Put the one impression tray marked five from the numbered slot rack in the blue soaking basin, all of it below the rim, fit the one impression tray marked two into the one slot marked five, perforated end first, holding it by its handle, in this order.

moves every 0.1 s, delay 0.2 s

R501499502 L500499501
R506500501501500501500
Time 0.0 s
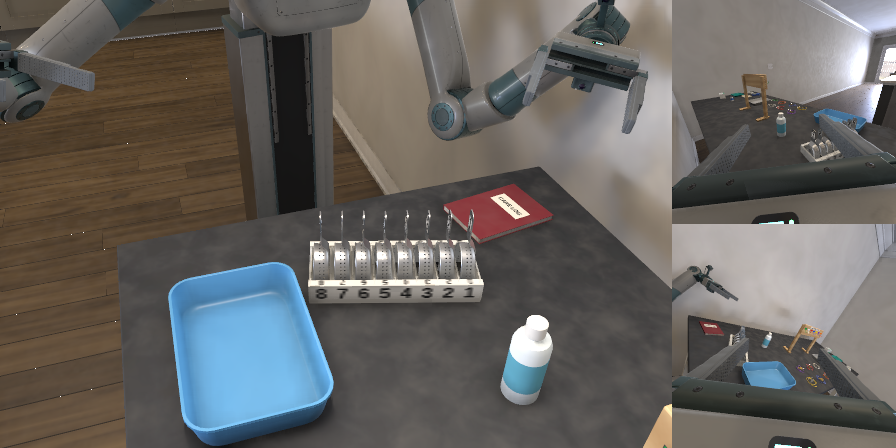C537 R412580424592507461465467412128e347625519 L583602447460512409408489539128e562653545

R515502501502499503500
R530506499504498505500
R546511499505496508494
R557514498507495510500
R562516498508495511491
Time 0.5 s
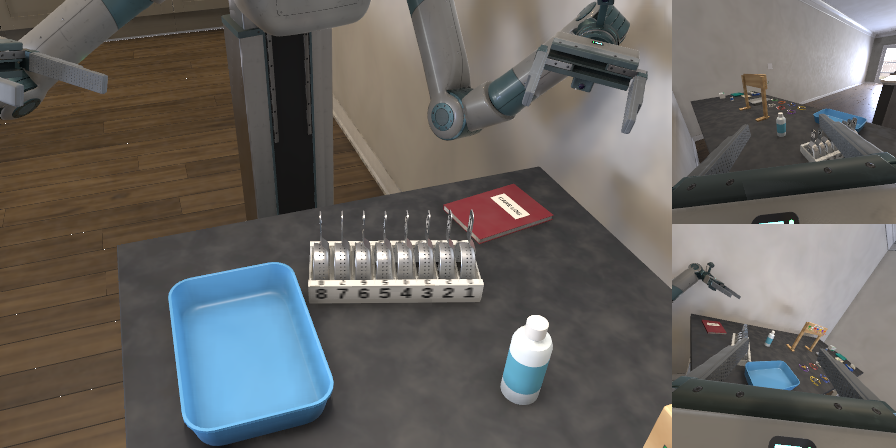C537 R421583423592513463468469410122e345622517 L583602447460512409408489539128e562653545

R563516498508495512500
R563516498508495511490
R557515499507496510500
R547513500506497509500
R538510501505497507500
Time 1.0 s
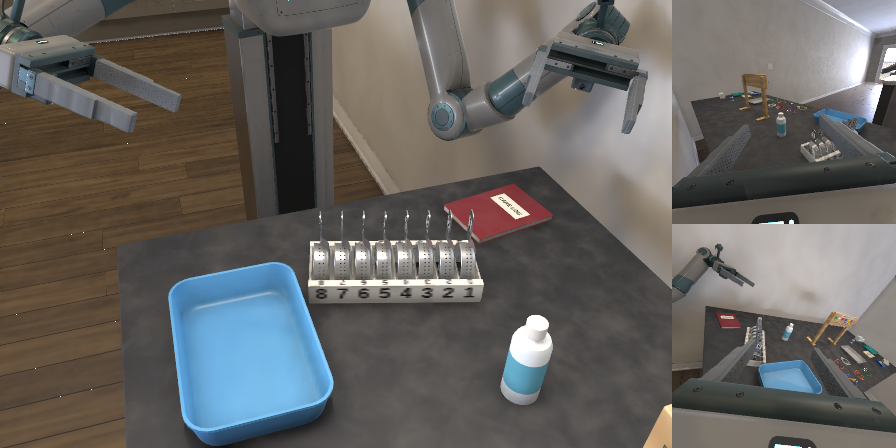C537 R448590422591533473480476405103e341603502 L583602447460512409408489539128e562653545

R533509500504497506491
R529508500504498505500
R524507500503499505500e509482477
R521506500503499504500e515505478
R521506500503498504500e521522476
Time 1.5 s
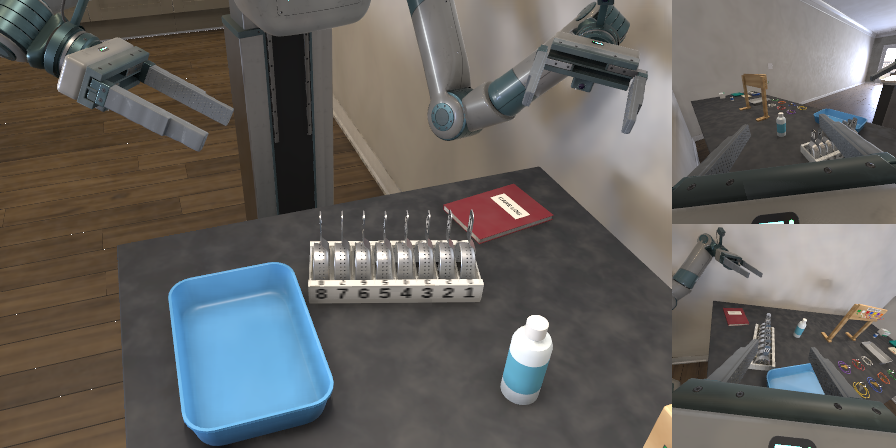C537 R463595422588543479486481403094e342584491 L583602447460512409408489539128e562653545

R522506500503498504500e525528475
R526507500503498505490e532534472
R537512500505497507500e544538463
R549516499506496509491e556534454
R557521499507496511500e565528450
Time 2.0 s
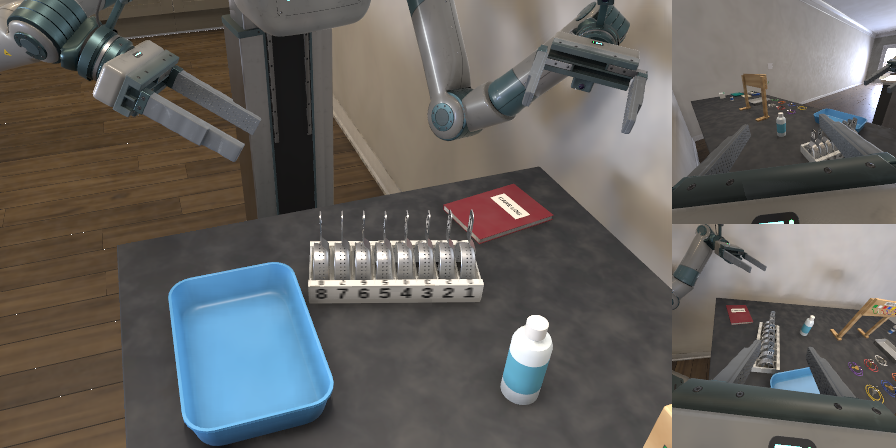C537 R474599422585550484491485402084e354596480 L583602447460512409408489539128e562653545

R559523499508496512495e567520452
R557527500508496512500
R552528501507495511500
R540525501506496508500
R527520502504498506500
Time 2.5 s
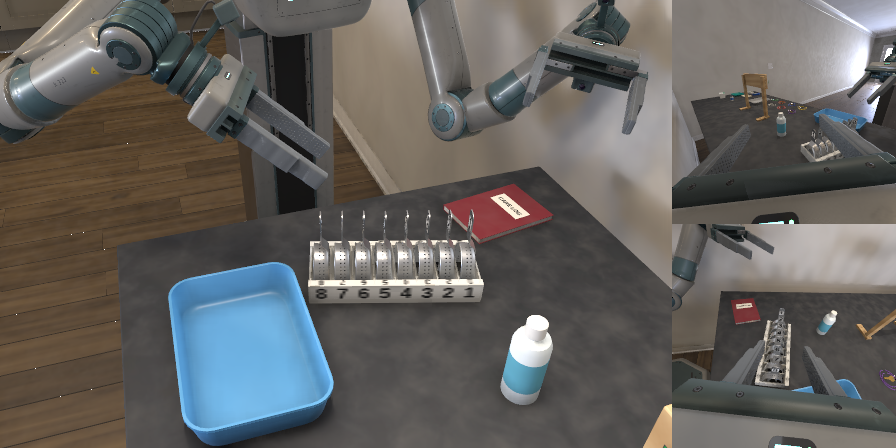C537 R499610421576565497500496400070e382605461 L583602447460512409408488539128e562653545

R514511502
hold
R501500501500500500500
R500499501
hold
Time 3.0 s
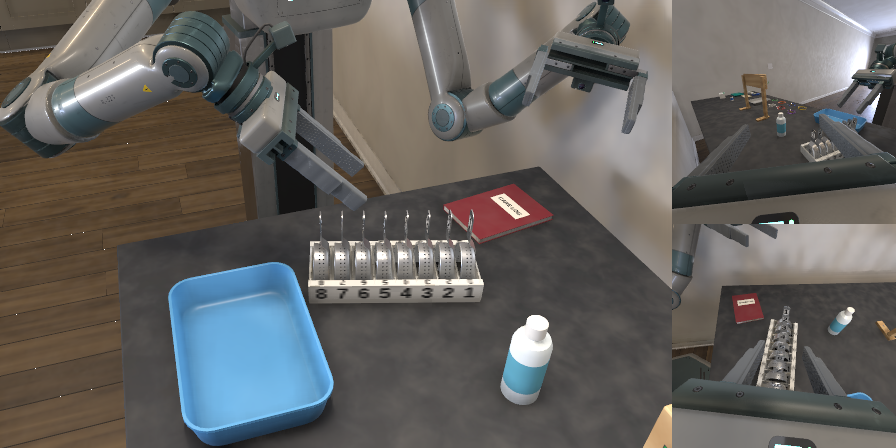C537 R506616422572569501502500400070e390607457 L583602447460512409408489539128e562653545

R501500501500500500496
R504504502
R508509502500500500488
R515518503
R520524503500501500489
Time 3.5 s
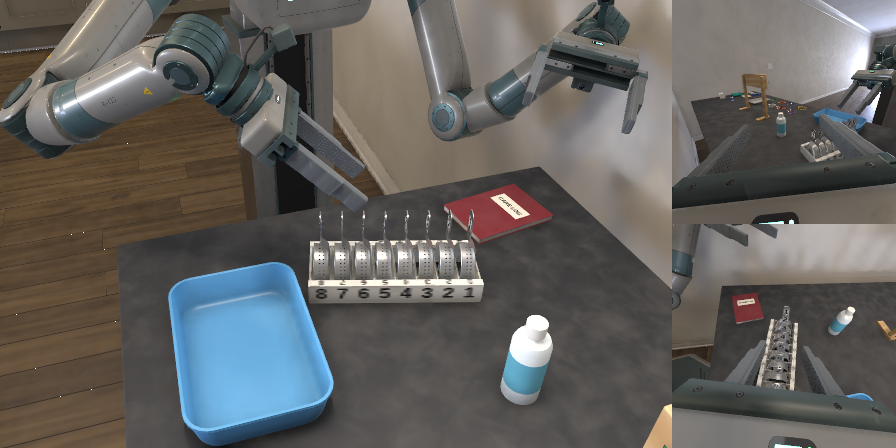C537 R507617422572569501502500400054e391608457 L583602447460512409408489539128e562653545

R523528503
R522526502499501500500
R518523502
R513517502
R509510502
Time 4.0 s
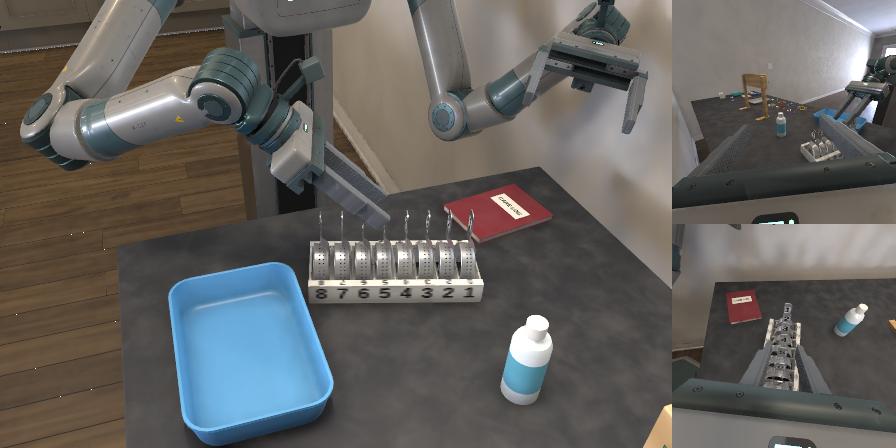C537 R516630422572569501501500400043e397614458 L583602447460512409408488539128e562653545

R505505502
hold
R501500501
R500500501500500500460
R500499501500500500460
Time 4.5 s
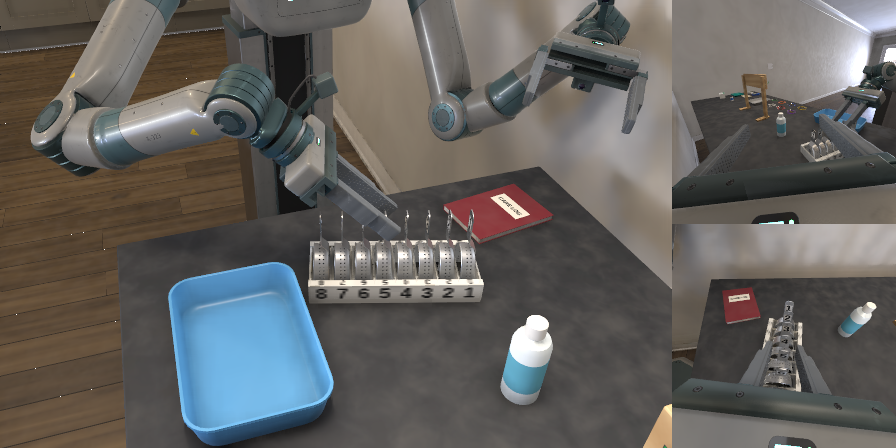C537 R518632423572569500501500400043e399616459 L583602447460512409408489539128e562653545

R500499501500500500472
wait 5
R501498502
hold
hold
R500498502
hold
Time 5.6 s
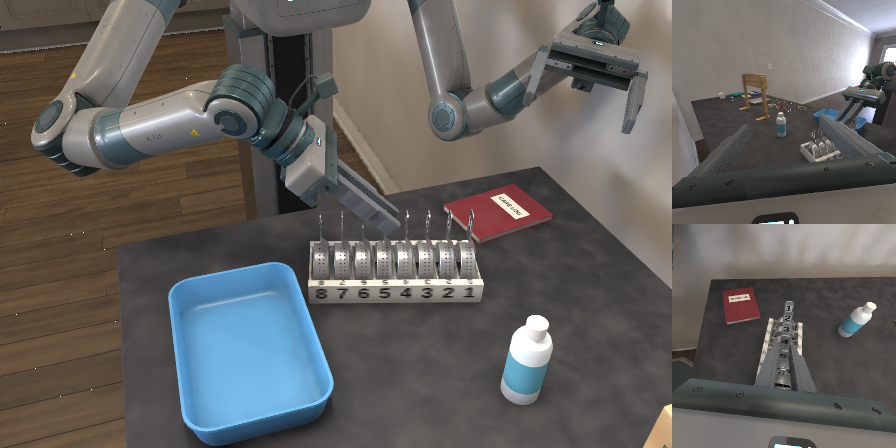C537 R518632423572569500501500400019e399616459 L583602447460512409408489539128e562653545

hold
R500498502
R500495502
R500489502
R500479502
R501470502
R501458501
R501449501
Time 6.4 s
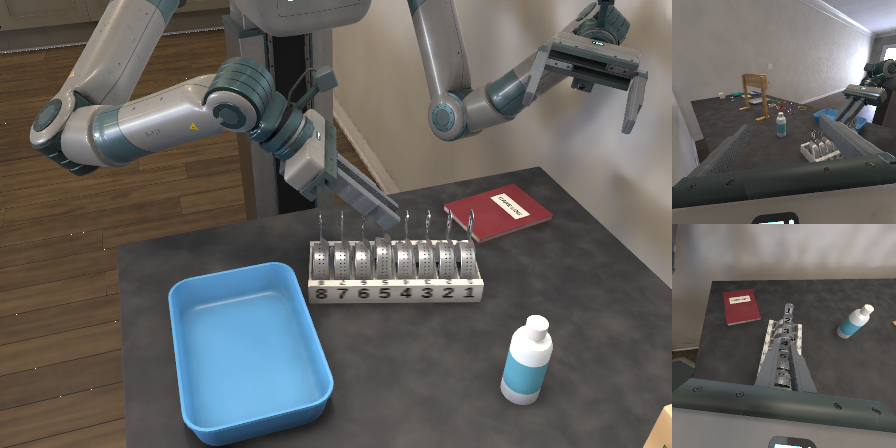C537 R518627423572569500501499400019e399613457 L583602447460512409408489539128e562653545

R500441501
R500441501
R501450502
R501464501
R501479502
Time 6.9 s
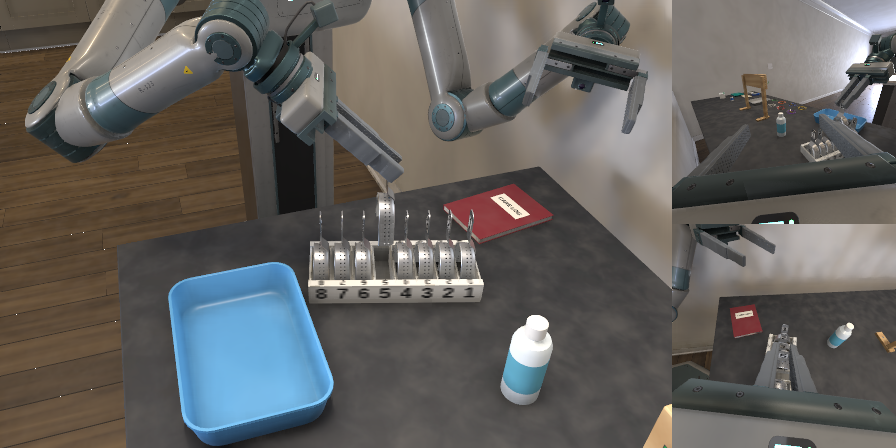C537 R518605423572569500501500400019e404602451 L583602447460512409408489539128e562653545

hold
hold
R500499501
hold
hold
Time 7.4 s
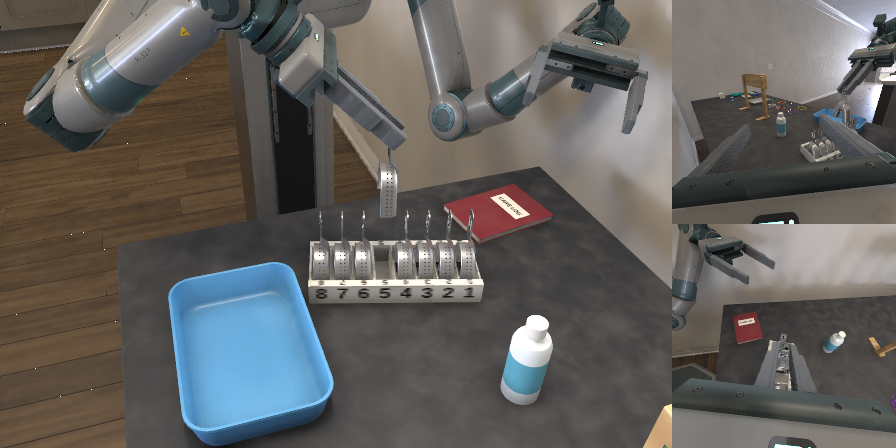C537 R518598423572569501501500400019e405599449 L583602447460512409408488539128e562653545

R497499500498498502500
R492499498496496504500
R486499494492492507500
R481500491490489509500
R477502490488486510500
R475504489487485511500
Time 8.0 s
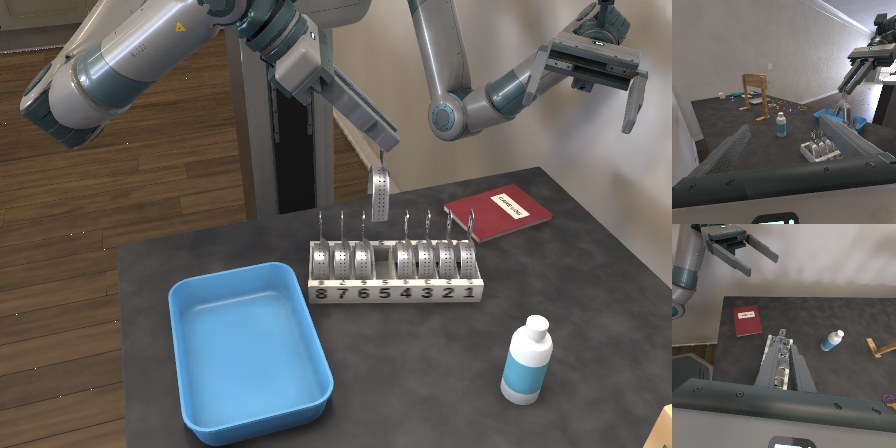C537 R514598421567574501509492401019e404596448 L583602447460512409408489539128e562653545

R475506489486485511500
R475508488486486511500
R476510488487486511500
R476510488487486512500
R477511488487485512500
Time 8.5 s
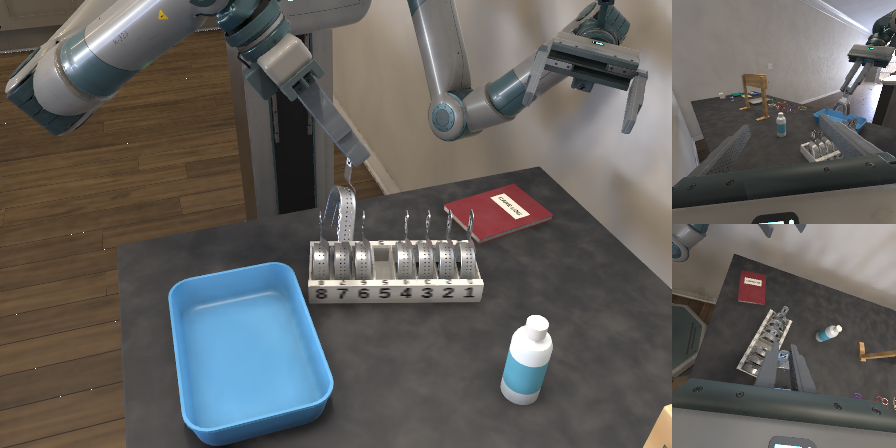C537 R503602415555583498533476409019e402591447 L583602447460512409408489539128e562653545

R477511489486485512500
R478512489486485511500
R478513489486486511500
R478514489487486511500
R479514489487486511500
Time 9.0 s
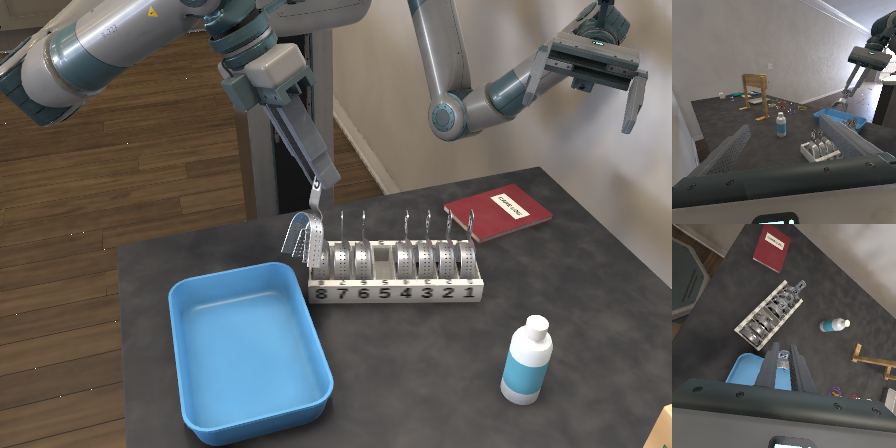C537 R493607409542590491557466425019e399588448 L583602447460512409408489539128e562653545

R480514489487486511500
R480515489487486512500
R480515489486485512500
R481516490486485512500
R482516490486485511500e488499505
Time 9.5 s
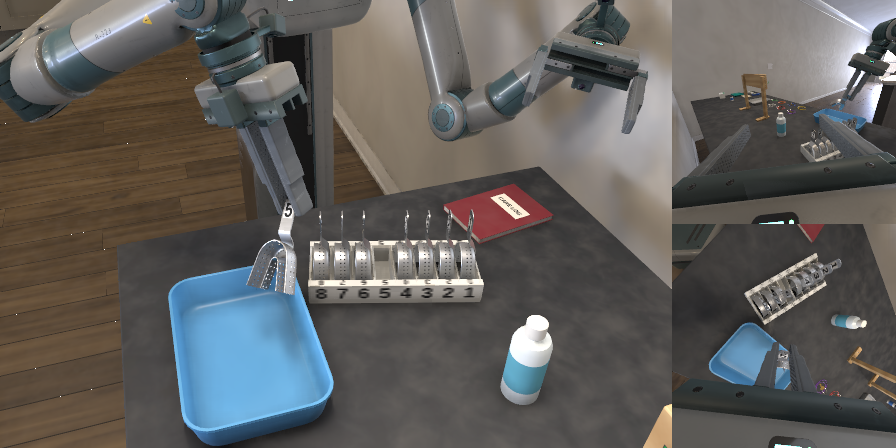C537 R484614403529593480577464448019e394587449 L583602447460512409408489539128e562653545

R482517490487486511500
R483517490487486511500
R484518490487486511500
R485518491486485511500
R486519491486485511500
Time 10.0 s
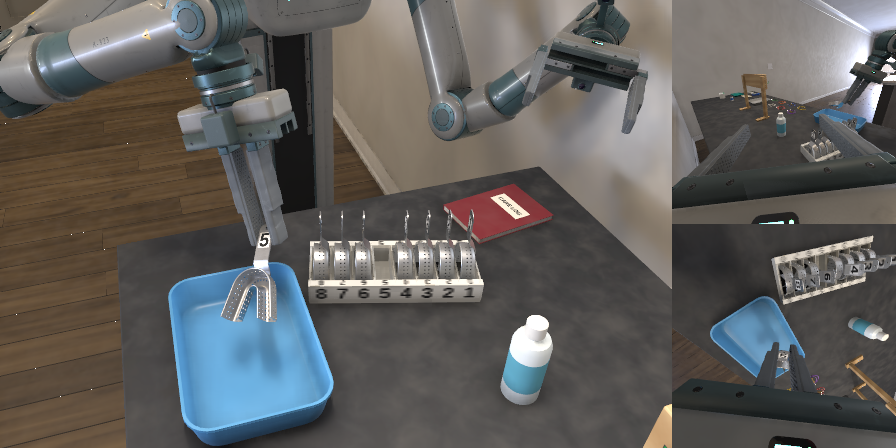C537 R476623398520592466592470474019e388587452 L583602447460512409408489539128e562653545

R487519492486485511500
R488520492487486511500
R490521493487486511500
R491521494487486511500
R494521495486486511500
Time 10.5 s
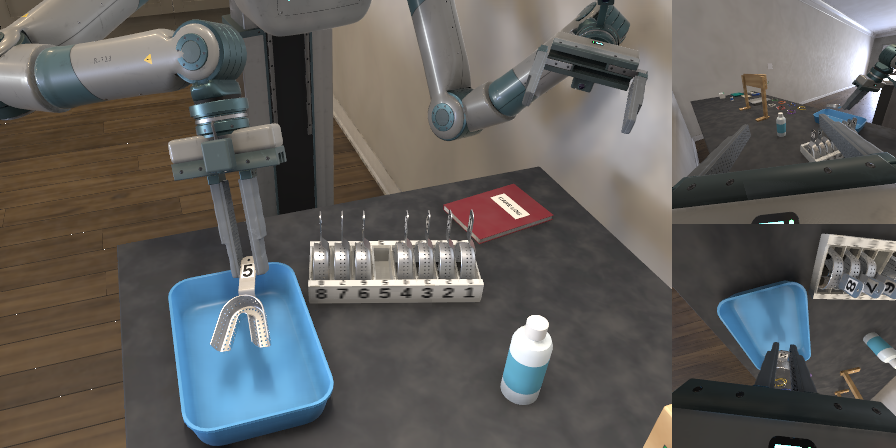C537 R471632393515586451599483500019e382590455 L583602447460512409408489539128e562653545

R495521497487486510500
R497517498489488508500
R498512499492492506500
R500506500496495504500
R501501501498498502500
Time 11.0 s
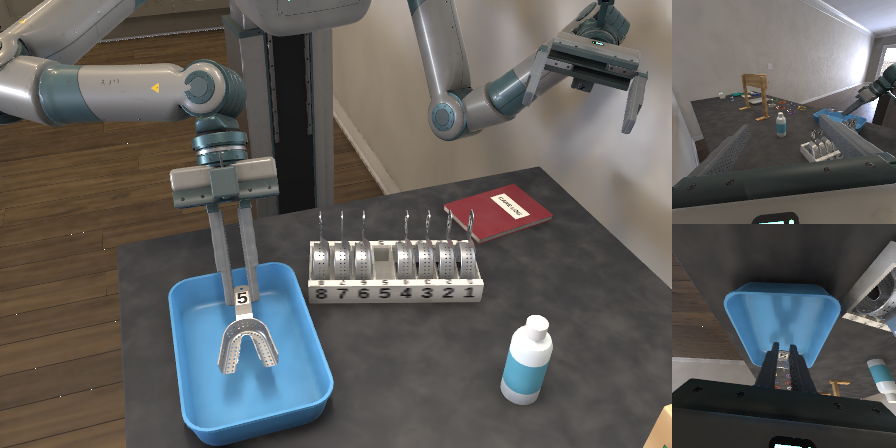C537 R468641391514578439598499521019e378594459 L583602447460512409408489539128e562653545

hold
R500498501
hold
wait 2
R500504501
R501511502
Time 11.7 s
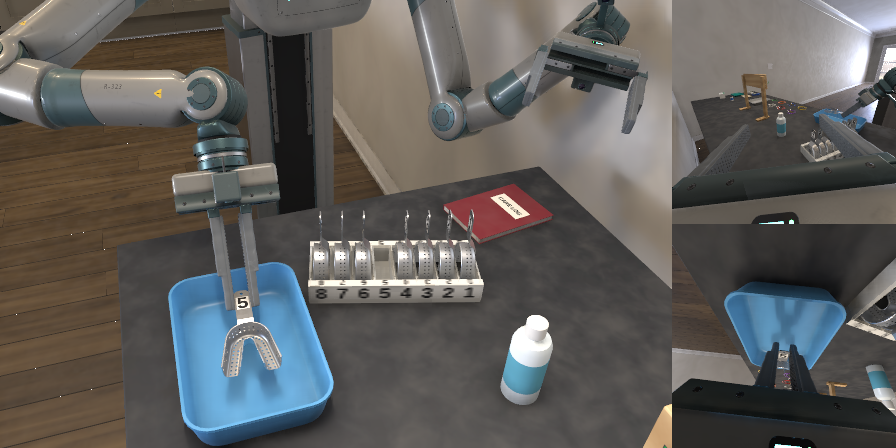C537 R468642391514577438597501523019e378594459 L583602447460512409408489539128e562653545

R501521502
R501527502e502510502
R501528502
R500523501
R501515501
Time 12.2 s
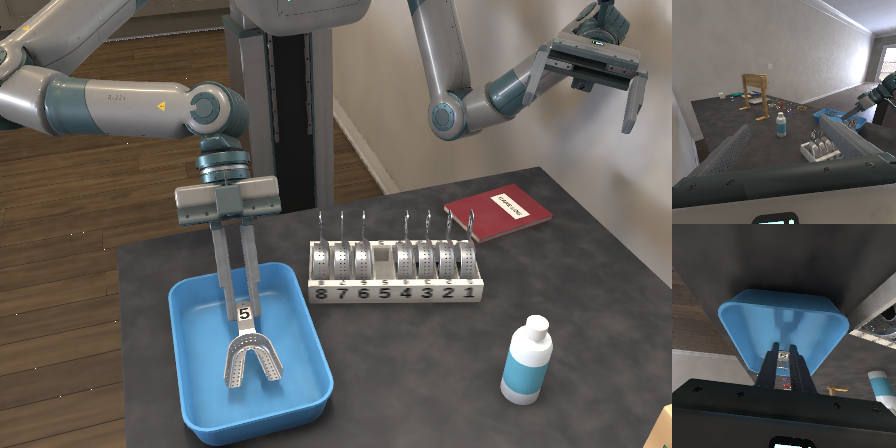C537 R468649391514577438597501522019e378597460 L583602447460512409408488539128e562653545

R500509502500500500523
hold
hold
hold
hold
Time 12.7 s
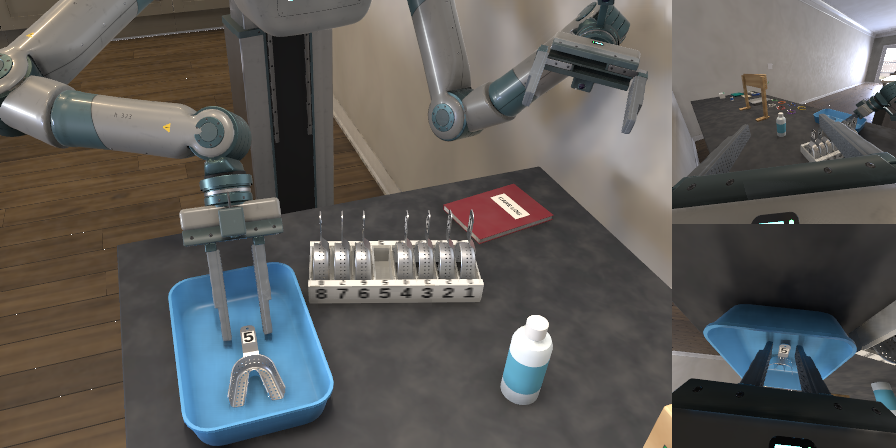C537 R469655391514577438597500523042e379599460 L583602447460512409408489539128e562653545

hold
R500491501
R500482501500501499500
R501470501502503498500
R502464503505505496500
R504463504509509493500
R506467506512513490500
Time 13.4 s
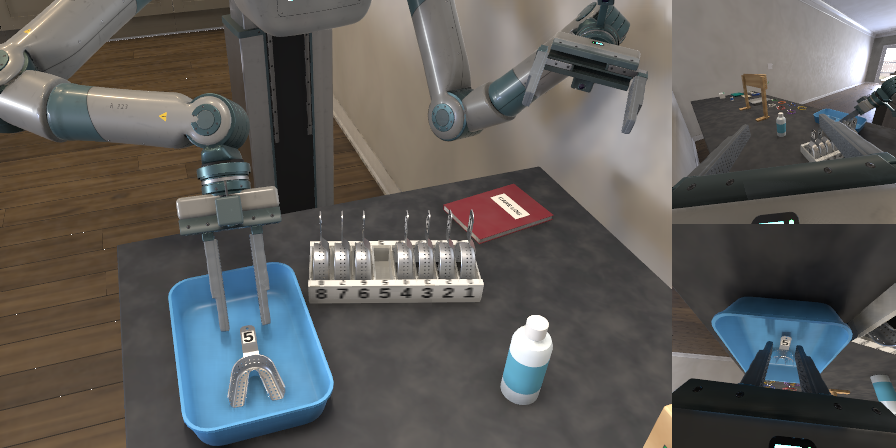C537 R469647391514578440598498520042e379596459 L583602447460512409408489539128e562653545

R509470508514515489500e512488489
R511472509514515489500
R514473510514515489500
R516475511514516489504
R519476513514516488500
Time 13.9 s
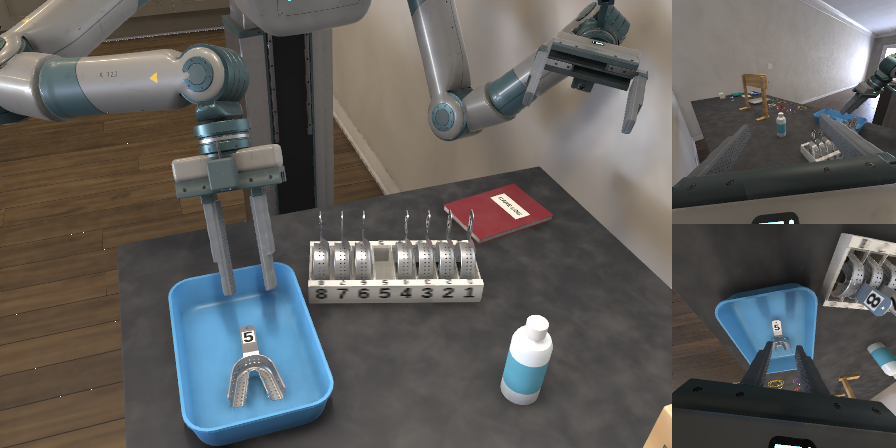C537 R473633395516588455598479494042e383591455 L583602447460512409408489539128e562653545

R520477513514515488503
R522478514514515488500
R523479514514515489503
R524481515514515489500
R525482515514515489503
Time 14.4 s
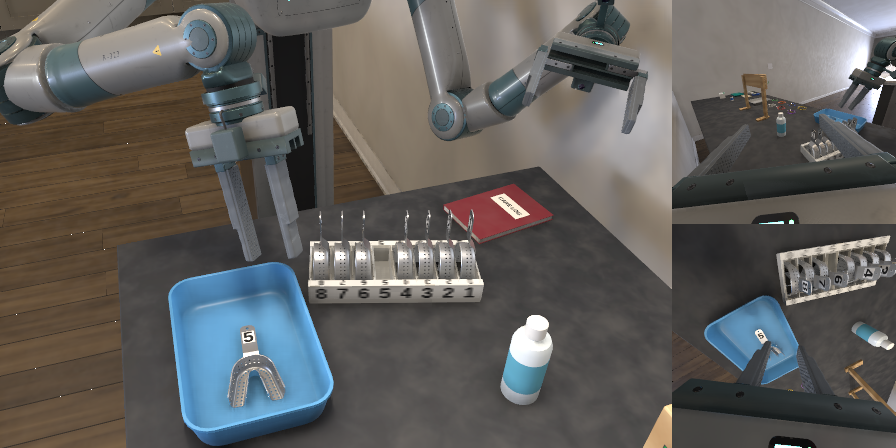C537 R481625400522592469589468468051e391590451 L583602447460512409408489539128e562653545

R526483515514515489500
R527484515514516488500
R528485516514516488500
R528486516514515488505
R528487516514515488500e515503496
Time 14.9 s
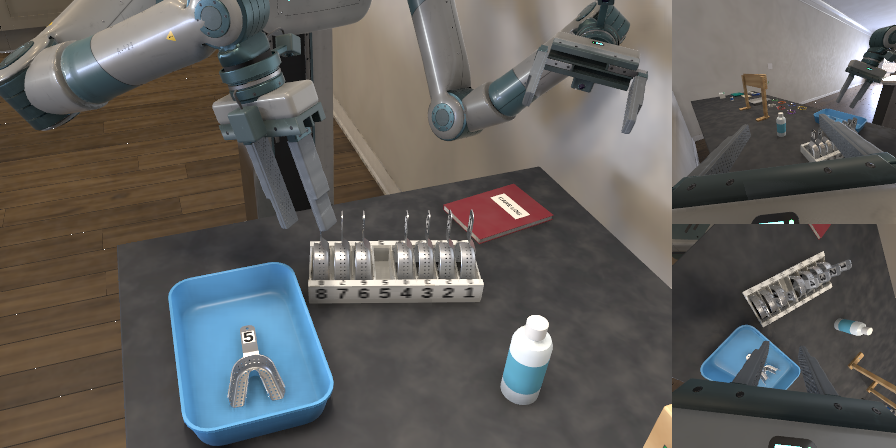C537 R492618406532593483572464441054e400591448 L583602447460512409408489539128e562653545

R529487516513515488503
R529488515513515488500
R530489515514515489503
R530491515514515489500
R531492515514515488500
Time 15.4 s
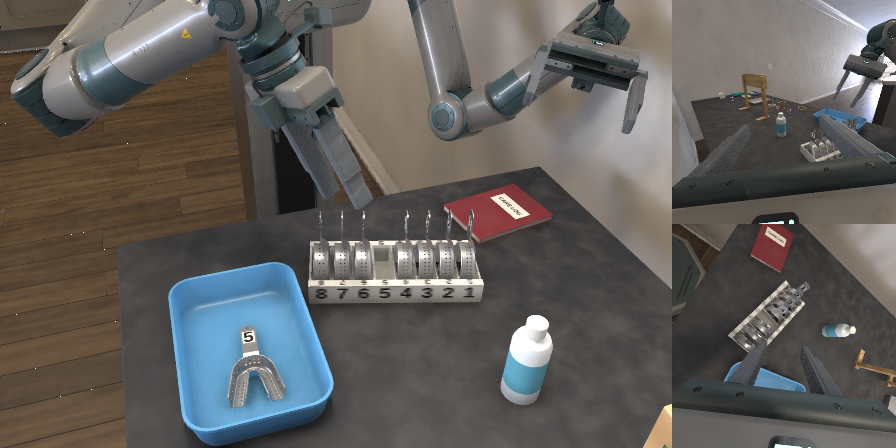C537 R504613413545589493550469419065e405593447 L583602447460512409408489539128e562653545

R531494515514515488500
R531495515514516488505
R531497514514516488500
R531500514514515488500
R529505512513515488500
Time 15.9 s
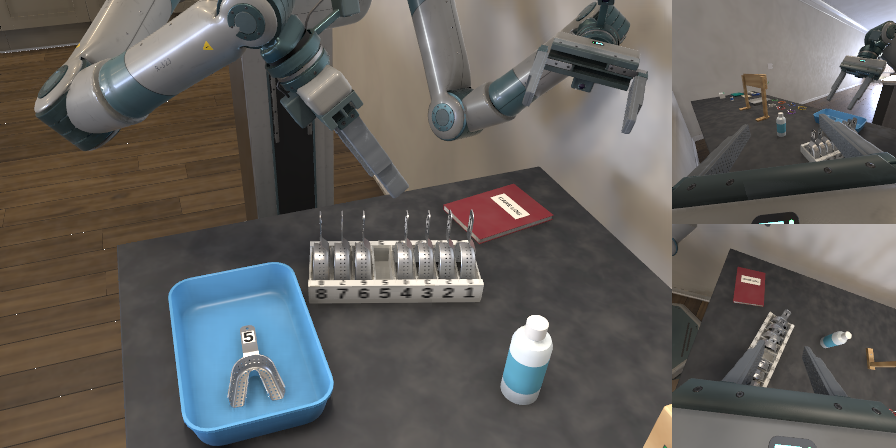C537 R519611419560580500522484404070e411599448 L583602447460512409408489539128e562653545

R526508511513514489500
R520509507510512490500
R513508505508509493500
R507506503
R503502502502503498500
